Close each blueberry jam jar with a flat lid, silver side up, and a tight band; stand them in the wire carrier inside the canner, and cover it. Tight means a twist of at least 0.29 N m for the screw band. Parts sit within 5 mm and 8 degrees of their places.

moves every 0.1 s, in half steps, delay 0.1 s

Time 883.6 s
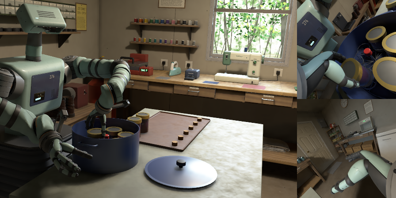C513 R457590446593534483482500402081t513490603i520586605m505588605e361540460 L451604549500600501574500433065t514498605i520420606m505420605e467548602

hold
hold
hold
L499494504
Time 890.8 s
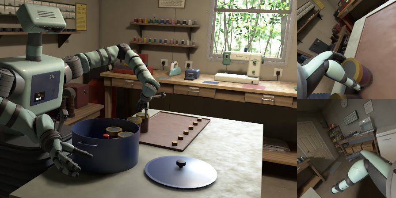C513 R457590446593534483482500402081t513490603i520586605m505588605e361540460 L495616661500600500548500412069t513502606i520420606m505421605e464534685

L498472500t500468499i499519500m500519497
L498446502
L496414501
L496388499t501469499
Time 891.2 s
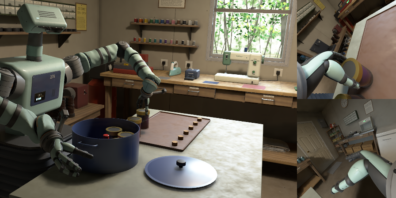C513 R458590446592534483482500402081t513490603i520586605m505588605e361540460 L496608661500600500548500412066t513500606i521421606m505421605e462532686

L498374498500502500500
L494372493
L479384472500510502500
L462400447500520502500
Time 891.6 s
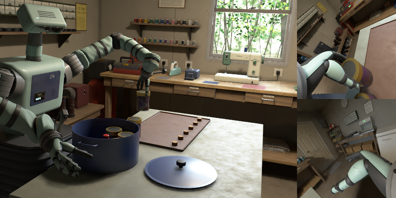C513 R457590446593534483482500402081t513490603i520586605m505588605e361540460 L494582659500600499546499411066t513500606i521421606m505421605e455521688

L442432423502530500500
L428464405502536500500
L424482398500540502500
L424488396498540502500
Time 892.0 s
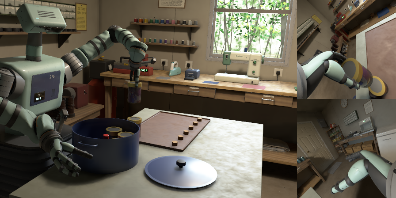C513 R457590446592534483482500402081t513490603i520586605m505588605e361540460 L482570641501600501524500403066t513500606i521421606m505421605e453512682

L424492398498540502500
L422494398498542502500
L422492398498540502500
L422492398498540502500
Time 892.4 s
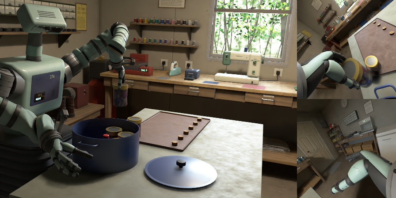C513 R458590446592534483482500402081t513490603i520586605m505588605e361540460 L466569618501600501492501400066t513500606i521421606m505421605e459508667

L420494399498540502500
L423500400498540502500
L431526409498536502500
L440558423497530503500
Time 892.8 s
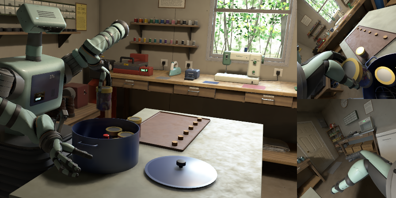C513 R457590446592534483482500402081t513490603i520586605m505588605e361540460 L449570596501600501463502407066t513500606i521421606m505421605e462505641

L461590453497520503500e528574412
L484608483
L496602499
L497584503498502500500
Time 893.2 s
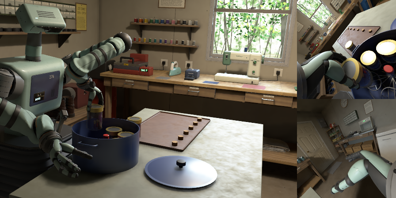C513 R457590446592534483482500402081t513490603i520586605m505588605e361540460 L443592586500600501452501412066t513500606i521421606m505421605e468519621

L495556503t502470500i497518500
L495530503
L497510503
L498498502
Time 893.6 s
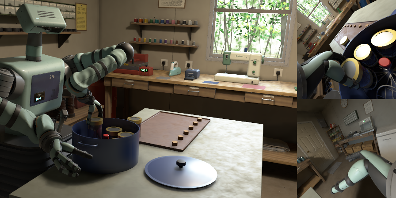C513 R457590446593534483482500402081t513490603i520586605m505588605e361540460 L442603586500600500451500413066t513500606i520421606m505422605e470530617

hold
hold
hold
L498516502
L498538502
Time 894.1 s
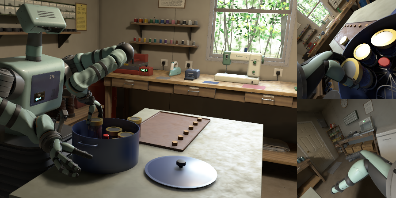C513 R457590446592534483482500402081t513490603i520586605m505588605e361540460 L443604586500600500451500413066t513500606i520421606m505422605e471530617

L499542504
L499538504t500477501i499514500m501514499
L498526502t500492501i500505500m500505500
L499512504t500501500i500499500m500499500
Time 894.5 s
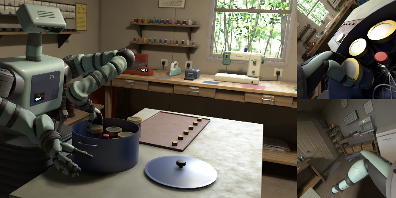C513 R457590446592534483482500402081t513490603i520586605m505588605e361540460 L443613586500600500451500413067t513500606i520421606m505422605e472537614

Lt500501500i500499500m500499500
Lt500501500i500498500m500498500
L498498502i499498500m500498500
Lt500502500i499495500m500494500
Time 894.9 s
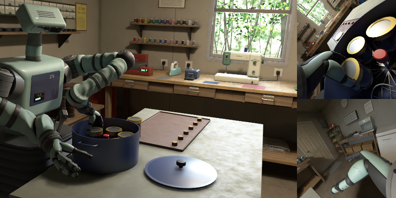C513 R457590446593534483482500402081t513490603i520586605m505588605e361540460 L443615587500600500451500413073t514504605i520419605m505419605e472539614

Lt499504499i500495500m500492500
L498494502t499506498i500496499
L498474502m501497500e502492508
L501450504500498500500e500468516
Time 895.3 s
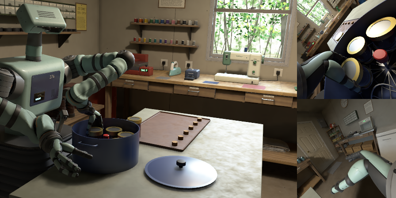C513 R457590446593534483482500402081t513490603i520586605m505588605e361540460 L443614587500600500451500413081t513508604i520414605m505412605e472538614

L507426513500496500500t500501500i500497499e496444529
L518412527500492500500e497436552
L541434555500480500500
L565464580500470500500
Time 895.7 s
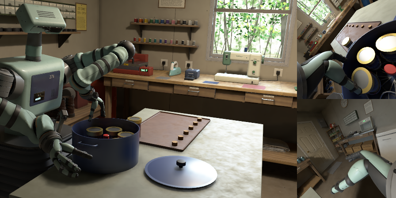C513 R457590446593534483482500402081t513490603i520586605m505588605e361540460 L446598590500600499456500410081t513510603i519414605m506411605e472528622

L575494592502466500500
L578512595502464500500
L578518595502464500500
L576518596502464500500
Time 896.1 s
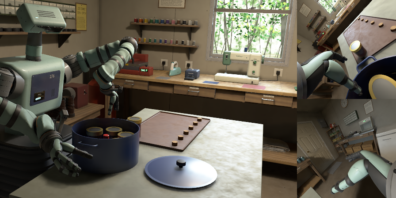C513 R458590446593534483482500402081t513490603i520586605m505588605e361540460 L463598610500600499481499402081t513510603i519414605m506411605e473524648

L574520596502464498500
L574522594502466498500
L567524583502470498500
L554528570502476498500
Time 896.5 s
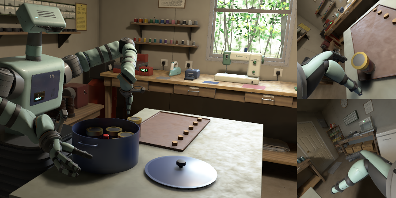C513 R457590446593534483482500402081t513490603i520586605m505588605e361540460 L479603631499600499507499400081t513510603i519414605m506411605e469526669

L535530546502484498500
L515526523502492498500
L506514509
hold
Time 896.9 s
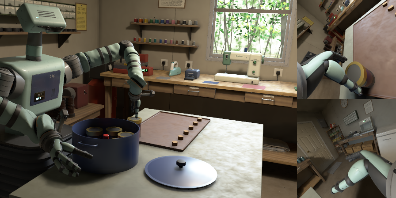C513 R458590446592534483482500402081t513490603i520586605m505588605e361540460 L486609639500600500518500402081t513510603i519414605m506411605e468530675

L498498500500500500500
hold
hold
L495514503
L493530504
